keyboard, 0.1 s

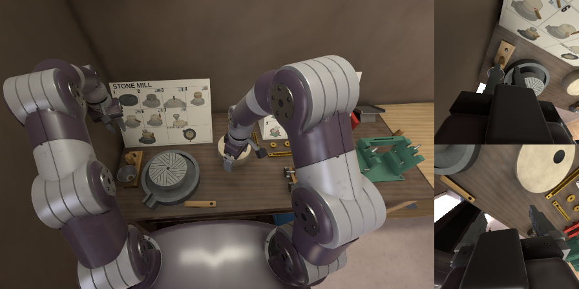R 68 619 371, 0 100 0, 57 0 82, 94. L -375 581 480, 1 100 0, 95 -1 32, 28. Base. Camera 796, 0 82 57, 100 0 0

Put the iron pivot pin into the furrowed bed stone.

L> f14 s1
